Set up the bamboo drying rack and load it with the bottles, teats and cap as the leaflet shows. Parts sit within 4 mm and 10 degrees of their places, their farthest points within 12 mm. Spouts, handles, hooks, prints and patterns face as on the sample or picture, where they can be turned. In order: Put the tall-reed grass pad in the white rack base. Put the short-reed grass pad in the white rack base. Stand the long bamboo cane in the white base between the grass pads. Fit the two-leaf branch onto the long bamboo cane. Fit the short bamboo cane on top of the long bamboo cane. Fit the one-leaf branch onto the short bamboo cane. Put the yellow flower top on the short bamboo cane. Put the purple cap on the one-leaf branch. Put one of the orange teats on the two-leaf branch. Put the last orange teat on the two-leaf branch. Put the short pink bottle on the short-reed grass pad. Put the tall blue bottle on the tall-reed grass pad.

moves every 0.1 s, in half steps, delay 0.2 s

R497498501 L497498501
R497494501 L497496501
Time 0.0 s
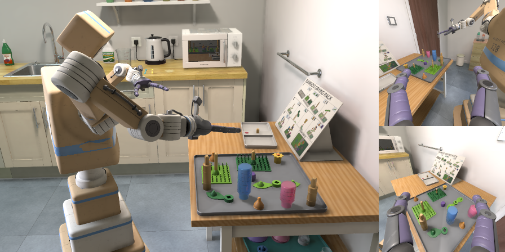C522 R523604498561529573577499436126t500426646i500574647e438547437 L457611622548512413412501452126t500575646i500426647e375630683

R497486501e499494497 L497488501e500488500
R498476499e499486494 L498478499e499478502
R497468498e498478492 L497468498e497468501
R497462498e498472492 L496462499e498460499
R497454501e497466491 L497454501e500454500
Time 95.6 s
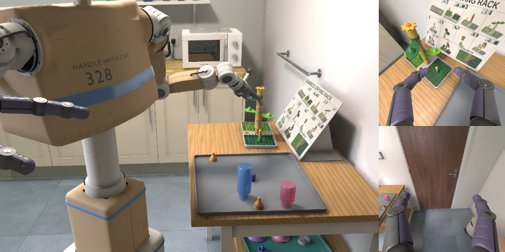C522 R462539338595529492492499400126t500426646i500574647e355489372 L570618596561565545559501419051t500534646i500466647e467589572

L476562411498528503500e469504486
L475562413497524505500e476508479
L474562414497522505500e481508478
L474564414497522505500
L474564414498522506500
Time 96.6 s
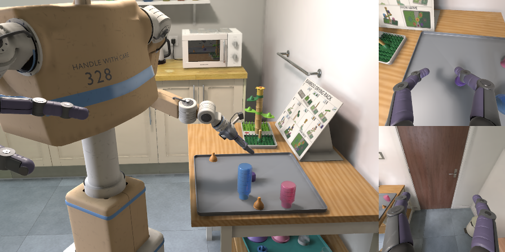C522 R462539338595529492492499400126t500426646i500574647e355489371 L557651547570571512517500402051t500534646i500466647e454593561

L491532467499514504500
L496516488498508503500
L499504497
hold
hold
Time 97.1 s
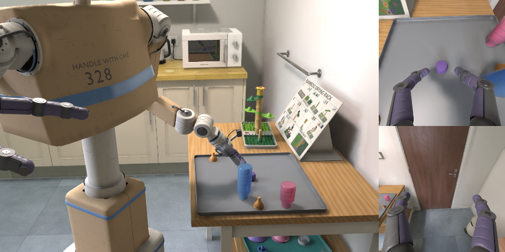C522 R462539338595529492492499400126t500426646i500574647e355489371 L553662534567574503504500400051t500534646i500466647e456595558

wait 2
L502500504
hold
L502500504
hold
L501498503
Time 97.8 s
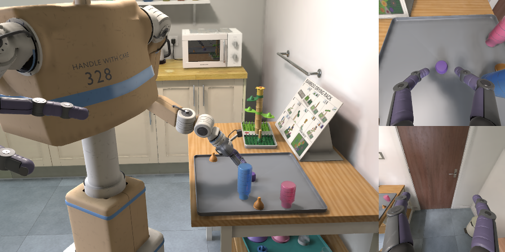C522 R462539338595529492492499400126t500426646i500574647e355489371 L553662534567574502503500400051t500534646i500466647e456594558

hold
L503504502
L509516501
L515526503
L517534504
L518532502502502501500t500495500i500505500
L513526502
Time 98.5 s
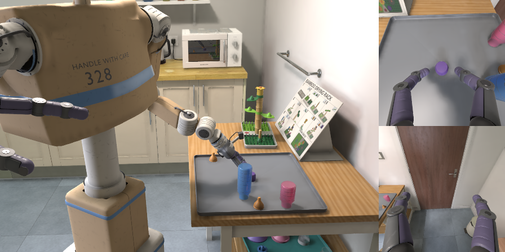C522 R462539338595529492492499400126t500426646i500574647e355489371 L555665535567574502504500400051t500534646i500466647e458595557

L509518501500500500500i500505500
Lt500495500i500505500
Lt500495500i500505500
Li500505500
Lt500495500i500505500
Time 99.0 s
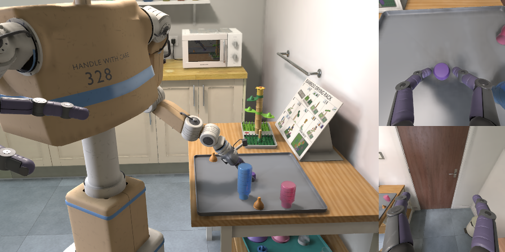C522 R462539338595529492492499400126t500426646i500574647e355489371 L558672535567574502503500400041t500529646i500471647e463597554

L501500503t500496500i500505500
Lt500500501i500501500
Lt500498499i500506498
Lt500494498i500511497
Lt500491497i500513496
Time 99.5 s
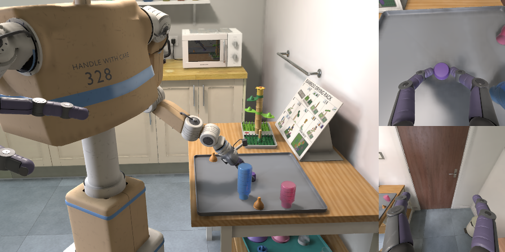C522 R462539338595529492492499400126t500426646i500574647e355489371 L558672535567574502503500400032t500524646i500476647e463597554

L501496503
L503484509t500491497i500513496
L505468521
L511452544e495484545
L520440570500502500500
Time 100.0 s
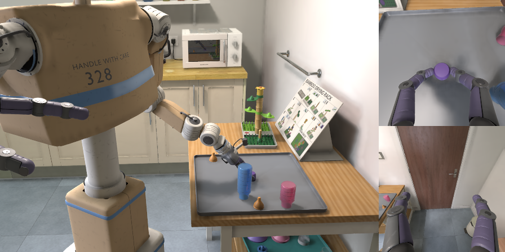C522 R462539338595529492492499400126t500426646i500574647e355489371 L559670535567574502503500400029t500524646i500477646e463597555

L523438584
L524438589
L521436592
L520436591e512458564
L520436591e516452565
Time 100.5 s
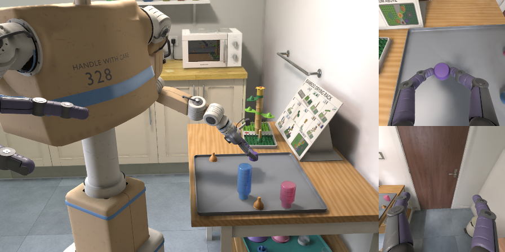C522 R462539338595529492492499400126t500426646i500574647e355489372 L564656553567574502502500400029t500523646i500477646e463590570

L518438590
L517438592
L517438592
L514438592
L513436594
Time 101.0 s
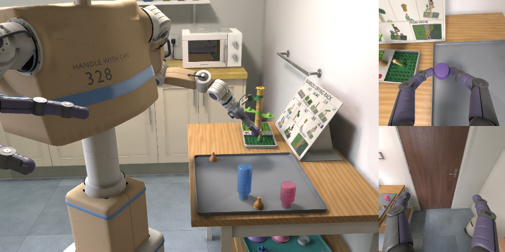C522 R462539338595529492492499400126t500426646i500574647e355489371 L569639577567574502502500400029t500523646i500477646e466578585

L510438594e517464529
L509440596500498500500
L508444595e524468521
L506444597e529470518
L502450596502498501500
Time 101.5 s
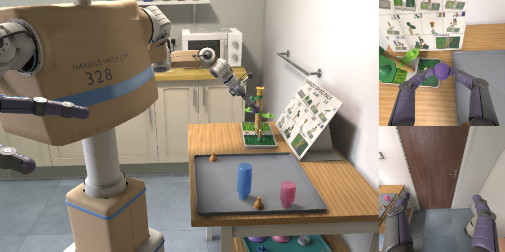C522 R462539338595529492492499400126t500426646i500574647e355489372 L572623602567574501502500400029t500523646i500477646e471567594

L500458595502496501500
L499476575e530476509
L498494549
L499500526
hold
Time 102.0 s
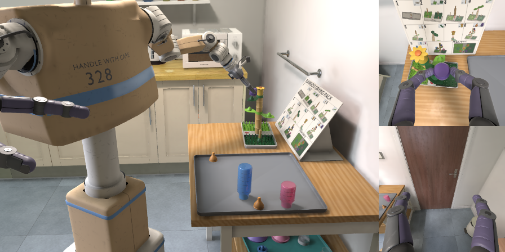C522 R462539339595529492492499400126t500426646i500574647e355489372 L573612626567574502504500400029t500523646i500477646e479558599

L498498499501498498500
hold
hold
hold
hold
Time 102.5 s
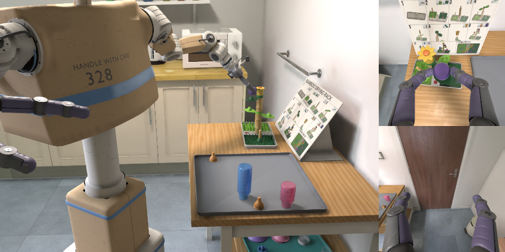C522 R462539339595529492492499400126t500426646i500574647e355489372 L573613630567574503505500400029t500523646i500477646e481558599

hold
L498496496
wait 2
L498498499
hold
L498502499
L497508498
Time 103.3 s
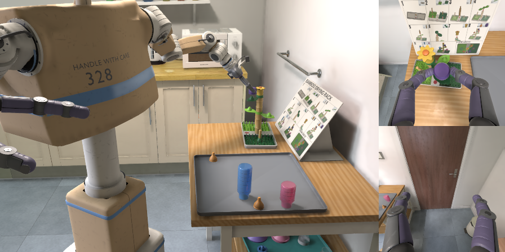C522 R462539339595529492492499400126t500426646i500574647e355489372 L573613629567574503505500400029t500523646i500477646e480558599

L497514498501500503500
L498520499
L498520499500500500500
L498516499
L498510499
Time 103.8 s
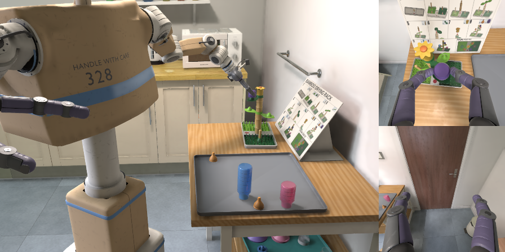C522 R462539339595529492492499400126t500426646i500574647e355489372 L573617629566575504505500400029t500523646i500477646e481559598

hold
L498500499
L498498499
hold
Lt500495499i500507498
Lt500499500i500501500
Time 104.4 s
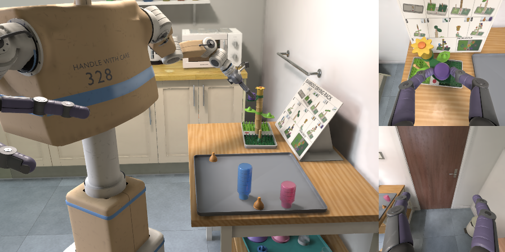C522 R462539339595529492492499400126t500426646i500574647e355489372 L573619629567575503505500400030t500524646i500477646e481561598

Lt500502500i500498500
Lt500504500i500496500
Lt500507500i500493500
hold
Li500496500
Lt500501500
hold
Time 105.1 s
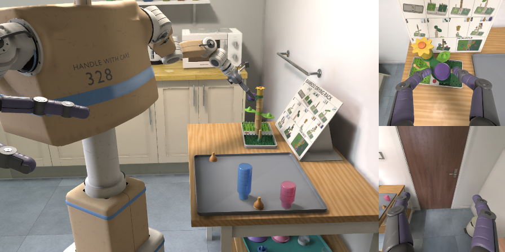C522 R462539339595529492492499400126t500426646i500574647e355489372 L573619629567575503505500400043t500531646i500470647e481561598

hold
L494482498
L491464496500502500500
L495442482500506500500
L508430464500514500500t500495500i500505500
L527450436500522500500
L543484413500526500500t500495500i500505500
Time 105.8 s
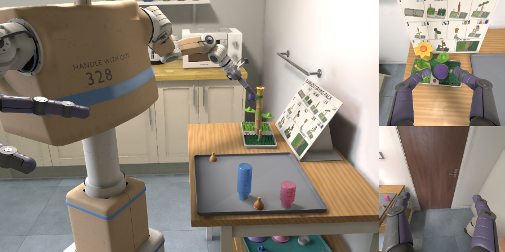C522 R462539339595529492492499400126t500426646i500574647e355489372 L572613628567575502503500400045t500531646i500469647e479559599

L547510404499526502500t500495500i500505500
L542522400501526503500t500498499i500504499
L533530399499526504500t500494499i500509498
L524534398499526504500t500499500i500502500e528506490
L519536399501524506500t500496500i500505499
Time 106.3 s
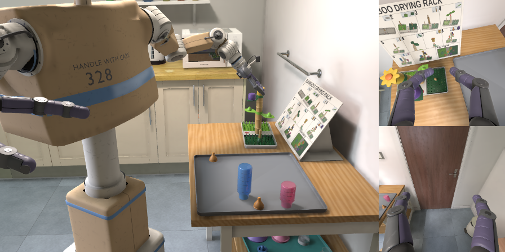C522 R462539338595529492492499400126t500426646i500574647e355489372 L582610605565576488481501402031t500524646i500476647e486559598

L514536398501522506500t500501501i500497501
L511536396501522506500i500498501
L505536397501522506500
L502536395503522507500t500501500
L499538395503520507500
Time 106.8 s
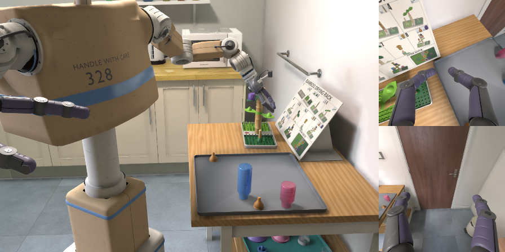C522 R462539338595529492492499400126t500426646i500574647e355489372 L587620578556579476461501408025t500521646i500479646e494562594

L495538397504520508500
L491536397504520508500
L486536396505520511500
L482536395505520511500
L478534398506520509500
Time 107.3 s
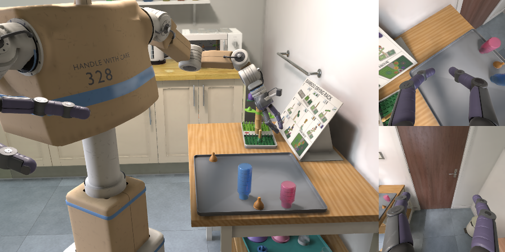C522 R462539338595529492492499400126t500426646i500574647e355489372 L586631549546584470444501417027t500522646i500478647e503567586

L474534400508520510500
L471534398509520511500
L467534397511522512500
L460534402513522513500
L455534406515522513500
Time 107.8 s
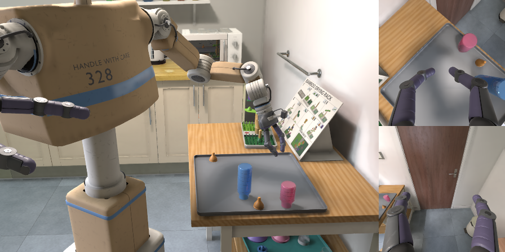C522 R462539338595529492492499400126t500426646i500574647e355489372 L580641521532590469430500429027t500522646i500478647e512575572

L449534412519522515500
L443532420522524518500
L444528437525526517500
L452522457524526514500
L461516476523526513500
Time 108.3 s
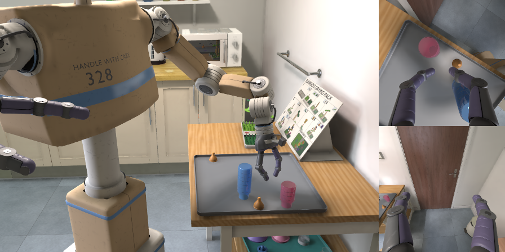C522 R462539338595529492492499400126t500426646i500574647e355489372 L567652497513597480416500445027t500522646i500478647e521581549

L475510490522524510500
L486506495517520507500
L494502498511514505500
L499500502
hold
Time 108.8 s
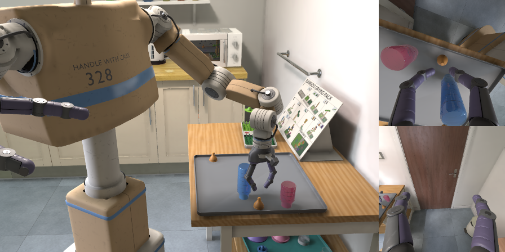C522 R462539338595529492492499400126t500426646i500574647e355489372 L559656490501600498406500465027t500522646i500478647e526578533

L499498502
hold
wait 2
L499498504
L498498506
hold
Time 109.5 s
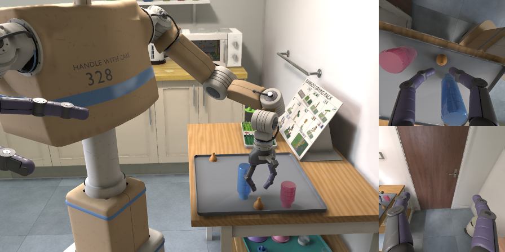C522 R462539338595529492492499400126t500426646i500574647e355489372 L558657490500600500405500468027t500522646i500478647e526578531

hold
hold
L501512503
L501528503
L499536502
L498538503t500495500i500505500
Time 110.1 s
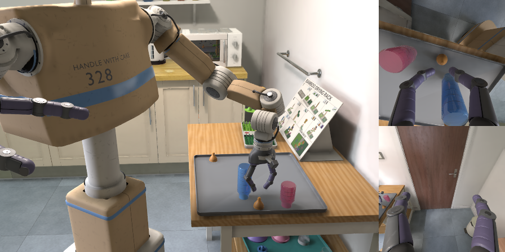C522 R462539338595529492492499400126t500426646i500574647e355489372 L558657491500600500405500468027t500522646i500478647e526578531

L498534503
L499526502t500495500i500505500
L500512500t500495500i500505500
L499502502t500495500i500505500
Lt500495500i500505500
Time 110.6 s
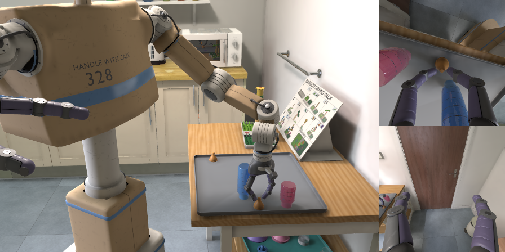C522 R462539338595529492492499400126t500426646i500574647e355489372 L558667491500600501405500468018t500518646i500482647e525579529

Lt500495500i500506500
Lt500498500i500503500
Lt500497499i500505498
Lt500495497i500509495
Li500509496
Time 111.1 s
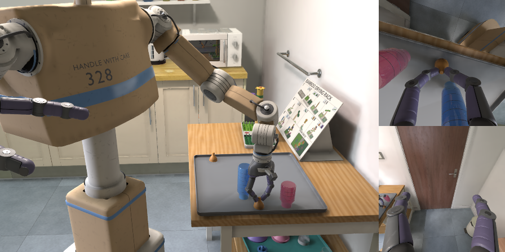C522 R462539338595529492492499400126t500426646i500574647e355489372 L559668490500600500405500468009t500512646i500487647e524580529

L499496502t500493498i500509497
L502482504
L509464508498496499500t500494498
L526452525500486500500
L546448546500478500500
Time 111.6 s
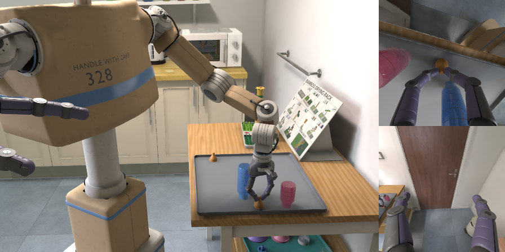C522 R462539338595529492492499400126t500426646i500574647e355489372 L559667491500600500405500468006t500511646i500488647e525579530

L558456564499476502500
L565466579500480500500
L559476587502486501500
L554478591
L542476597500502500500
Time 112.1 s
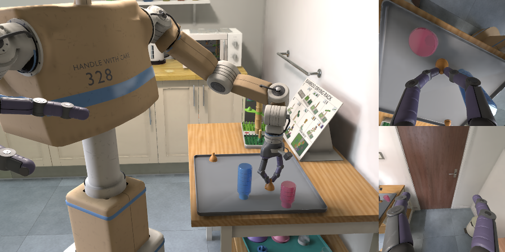C522 R462539338595529492492499400126t500426646i500574647e355489372 L571656503500600500412500452006t500511646i500488647e530573536

L529474600501508498500
L511472597501516498500
L495470591500522500500
L484476569500522500500
L482486544500518500500
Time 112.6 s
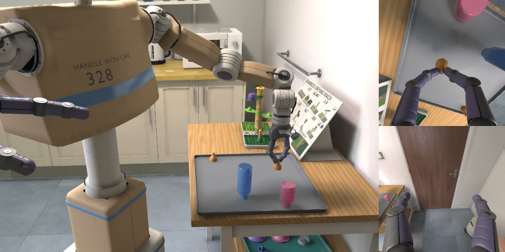C522 R462539338595529492492499400126t500426646i500574647e355489372 L582650528500600500411500455006t500511646i500488647e534565547

L486492520
L494496505
hold
hold
hold
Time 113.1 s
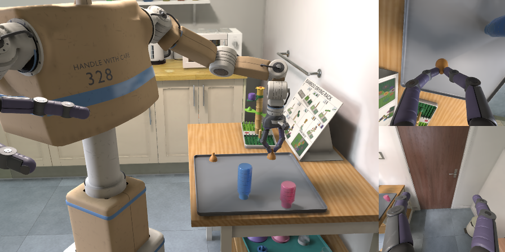C522 R462539338595529492492499400126t500426646i500574647e355489372 L579647539500600500406500467006t500511646i500488647e532564556

hold
hold
L496498499
hold
hold
hold
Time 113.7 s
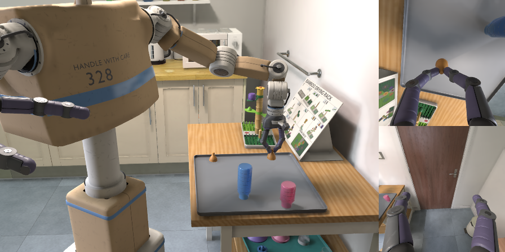C522 R462539338595529492492499400126t500426646i500574647e355489372 L579647539500600500406500467006t500511646i500488647e532564556

B499502500
B498509500
B495519500
B493529500
B490537500
B489544500
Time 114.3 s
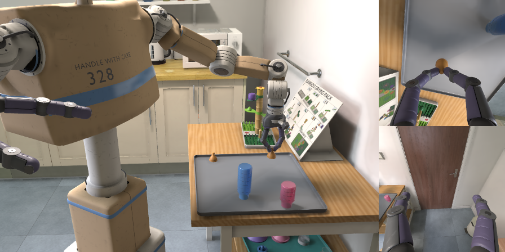C522 R463540341595529493492500400126t500426646i500574647e356489376 L579646541500600501406500467006t500511646i500488647e532565560

B487549501
B486553501
B486554500
B487552500
B487550500
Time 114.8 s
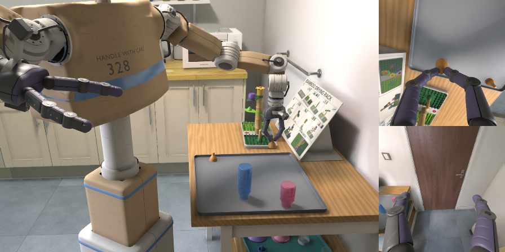C522 R470539366595529493492499400126t500426646i500574647e363489400 L586647567500600501406500466006t500511646i500488647e539565584

L498496499 B488546500
B490540500
B492532501
B494522501
B496512500
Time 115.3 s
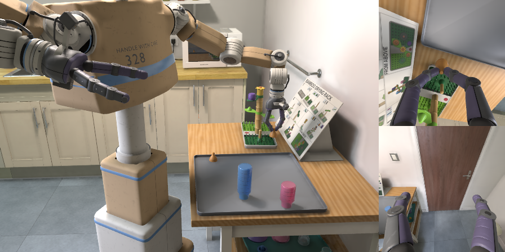C522 R477539392595529492492499400126t500426646i500574647e370489425 L593647593500600500406500466006t500511646i500488647e546564610

hold
hold
hold
hold
hold
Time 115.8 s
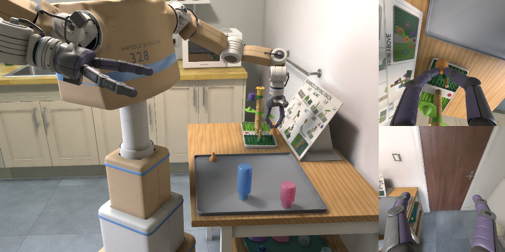C522 R478539398595529493492499400126t500426646i500574647e371489431 L594647598500600500406500466006t500511646i500488647e547564616

hold
hold
hold
L501482506500494500500e505486506
L503466517500488500500e511466520
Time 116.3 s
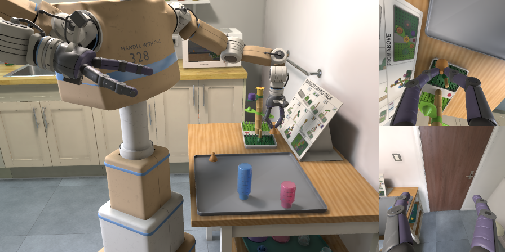C522 R478539398595529493492499400126t500426646i500574647e371489431 L594647599500600500406500466006t500511646i500488647e547564616

L504454537500478500500e511448534
L505446557500470500500e508440542
L503444573500466500500e501442544
L501444583500464500500e498442545
L497454583499466502500e495456535
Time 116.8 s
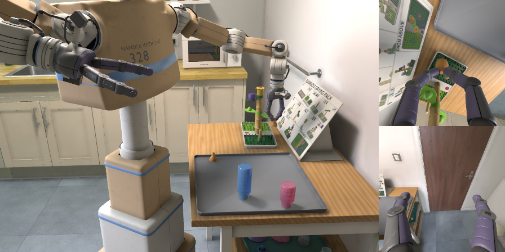C522 R478539398595529493492499400126t500426646i500574647e371489431 L596638605500600501412500453006t500511646i500488647e549555623

L494466579499468502500e491470528
L492484560500474500500
L493502539503482499500
L495506518
L497502505500498500500
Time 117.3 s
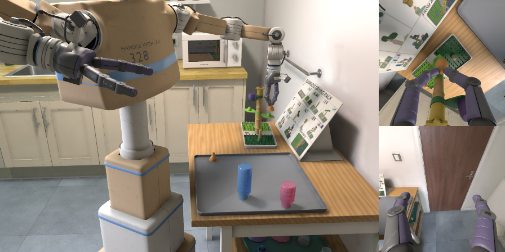C522 R478539398595529493492499400126t500426646i500574647e371489431 L596628625500600500429500430006t500511646i500488647e547545633

hold
Li500510496
L498496499501500498500
L498500499501500496500
L498504496501500491500
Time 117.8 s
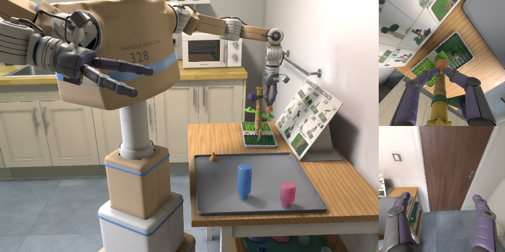C522 R479539398595529493492499400126t500426646i500574647e371489431 L595630628500600500433500426006t500511646i500488647e546545633

L496508495501500491500
L498512496500500493500
L499516497
L498516499
hold
